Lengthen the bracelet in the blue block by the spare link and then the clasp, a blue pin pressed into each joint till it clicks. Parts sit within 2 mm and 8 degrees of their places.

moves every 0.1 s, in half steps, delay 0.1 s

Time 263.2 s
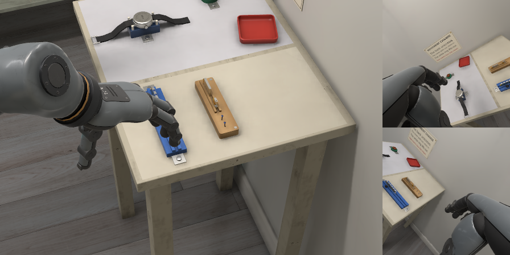C550 R479669384500600500583500556096t517487622i529606624m506607625r482607621e403606300 L435657486501600500417501444096t517513622i529394623m506393625r482393621e341647512

hold
B505500500
B518500500
B534500500
B545500499
B547500499
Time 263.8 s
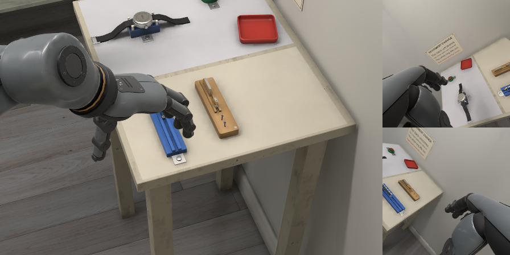C550 R489669390501600500583499555096t517487622i529606624m506607625r482607621e413606307 L445656492501600501417501444096t517513622i529394623m506393625r482393621e351647520

B541500499
B529500500
B512500500
hold
hold
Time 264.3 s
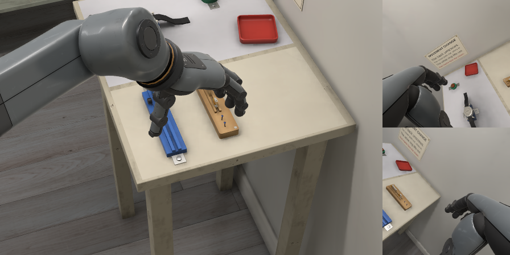C550 R500669398500600500583500555096t517487622i529606623m506607625r482607621e424606314 L457657500500600500417500444096t517513622i529394623m506393625r482393621e362647527

hold
hold
hold
hold
hold
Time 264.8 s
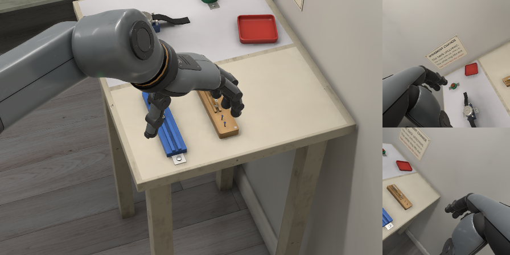C550 R500669398500600500583500555096t517487622i529606623m506607625r482607621e424606314 L457657500500600500417500444096t517513622i529394623m506393625r482393621e362647527

hold
hold
hold
Rm500493500r500499500
Rm500467495r502480501
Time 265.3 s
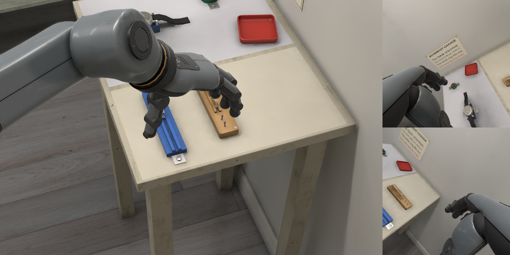C550 R500669398500600500583500555096t517487622i529606623m506605625r482607621e424606314 L456657500501600500417500444096t517513622i529394623m506393625r482393621e362647527

Rm500445474r504449488
Ri500499500m500449458r505438458
Rm500472461r503458448
Rr501485461
Rm500497492
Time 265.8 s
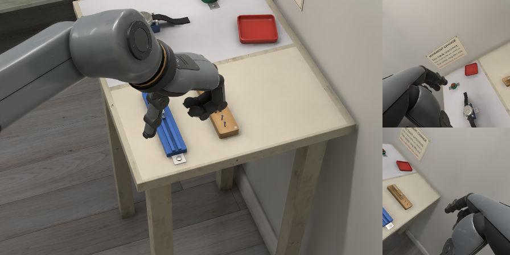C550 R500669398500600500583500555071t517487622i529605624m506545580r487540572e424606314 L456657500501600500417501444096t517513622i529394623m506393625r482393621e362647527

Rm500499495r500500495
Rm500500496r500500498
Re506510493
Re509520488
Ri500499501e511522488
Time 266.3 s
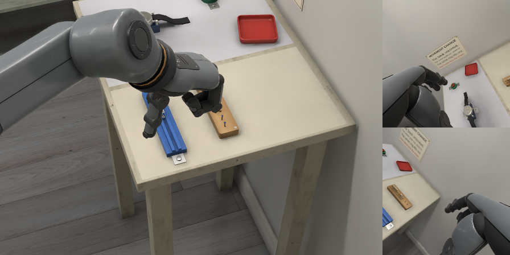C550 R500669398500600500583500555071t517487622i529605624m506544575r487540567e425608313 L456657500501600500417501444096t517513622i529394623m506393625r482393621e362647527

R502508511500502500500t500506502i499489502
R506518528500508500500t500511502i498483500e548544494
R510532547500512500500t500512501e585584496
R516538561502516498500t500511499i499490492e607628506
R520546570503520497500t500509494i499490486e613654528
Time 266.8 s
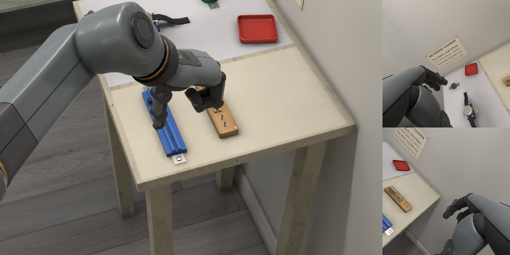C550 R502675407500600500588500548048t517500624i527586622m506544575r487540567e442627312 L456657500501600500417501444096t517513622i529394623m506393625r482393621e362647527

R520552578503522497500t500512487i499490486
R518556586503522497500t500512486i499490492
R516558587501522496500t500511489i499490497
R514560587501522496500t500510495i499489500
R517560581503522497500t500510499i499489500
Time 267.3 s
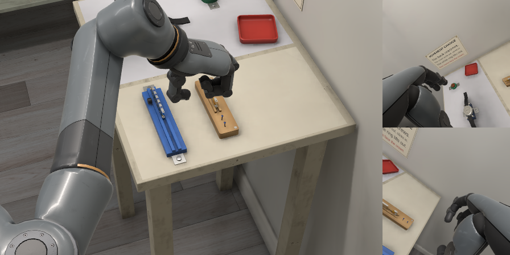C550 R507691429503600501596497528022t517518608i526569609m506544575r487540567e464659333 L456657500501600500417501444096t517513622i529394623m506393625r482393621e362647527

R518564579502522498500t500511500i499495500
R518566578502522498500i500496500
R516570577503522497500t500507500
R517574573503522497500t500497498i499495498m500500499r500500499
R515574565502520498500t500496500i500499500m500499500
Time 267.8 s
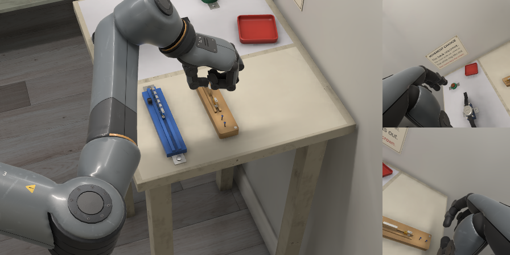C550 R512709451505600502600495507006t517530608i525561609m506544575r487540567e468673358 L456657500501600500417501444096t517513622i529394623m506393625r482393621e362647527

R512570550502518498500t500501500m500499500e494526564
R509562533500516498500t500503501m500500501e494518548
R506548518500512498500t500504500i500501500
R503532507502506498500t501504498i500495498m500500499
Rt500502500i500500499m500500499r500500501
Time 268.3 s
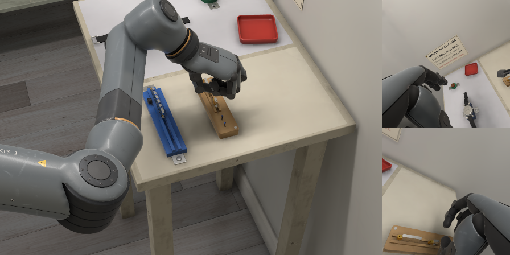C550 R514724459507600502600494494005t517531608i525560609m506544575r487540566e467678370 L456657500501600500417501444096t517513622i529394623m506393625r482393621e362647527

R500504498t500501500i500501500
hold
R500500500m500500501
R498506500
R494518499
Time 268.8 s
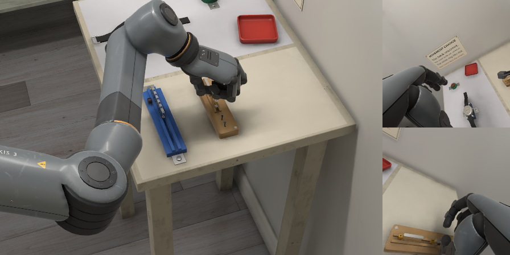C550 R514725459507600502600494494004t518532608i525561609m506544575r487540567e466679370 L456657500501600500417501444096t517513622i529394623m506393625r482393621e362647527

R494528499
R496530499
R496528499500502500500
R498518500
R500508500
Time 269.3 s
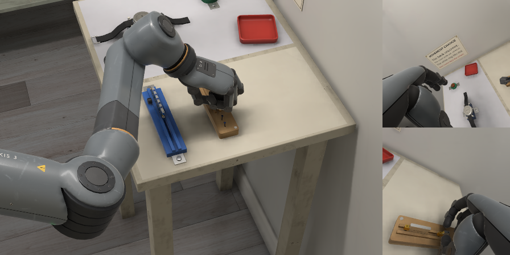C550 R513732459507600502600494493004t518532608i525561609m506544575r487540567e465682370 L456657500501600500417501444096t517513622i529394623m506393625r482393621e362647527

R500502498
hold
hold
hold
Rt500505500i500495500
hold
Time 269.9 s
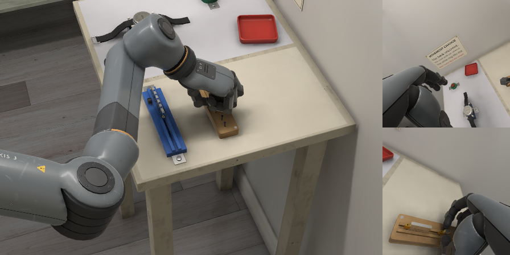C550 R513732459507600502600493493003t518533608i525560609m506544575r487540567e465682370 L456657500501600500417501444096t517513622i529394623m506393625r482393621e362647527

Ri500495500
Rt500503500i500495500
Rt500503500i500495500
Rt499500500i500498500
Rt500501499i500499499m500500499r500500499
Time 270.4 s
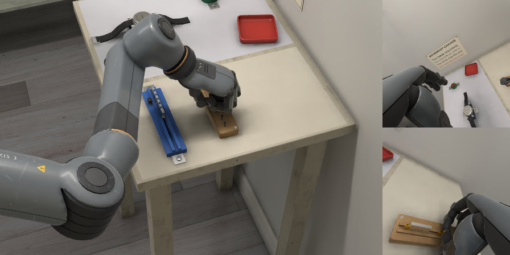C550 R513732459507600502600493493000t517537608i525554609m506544575r487540567e465682370 L456657500501600500417501444096t517513622i529394623m506393625r482393621e362647527

Rt501503497i500497497m500500497r500500497
R500496500t501504497
R500488500t501505498i500496498m500500497r500500497
R491478496m500500497r500500497
R474472486m500500497r500500497
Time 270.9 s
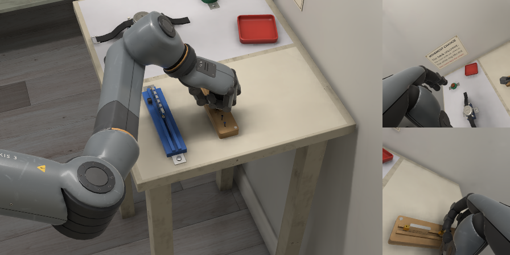C550 R512730459507600502600493493000t517538607i525553608m506544571r487540563e465681369 L456657500501600500417501444096t517513622i529394623m506393625r482393621e362647527

R455474472m500500497r500500497e504494464
R431482459t501504498m500500497r500500497e498500451
R420494454e492508451
R424506461m500500497r500501497e490512461
R440516473
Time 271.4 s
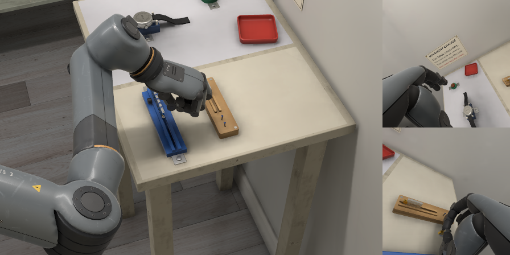C550 R495726449507600503600493493000t517538607i525553608m506544567r487540559e464682358 L456657500501600500417501444096t517513622i529394623m506393625r482393621e362647527

R460520485m500500497
R477518493m500501498r500501499
R488510497
R494506499
hold
